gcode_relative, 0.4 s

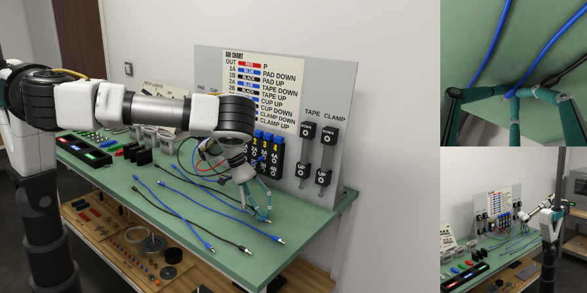R 570 -390 12, 14 -47 -87, 99 14 9, 8, tips 0 -16 198, 5 7 198, -4 5 198. Base. Camera -223 -933 668, 67 63 -38, 69 -72 1

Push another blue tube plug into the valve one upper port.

G91 G1 X-0.2 Y0.2 Z24.9 A0.0 B0.0 C0.0 S7.1
M100 (thumb) 0.0 -4.0 2.3
M100 (index) 6.1 1.4 3.4
M100 (middle) -6.7 0.9 4.2
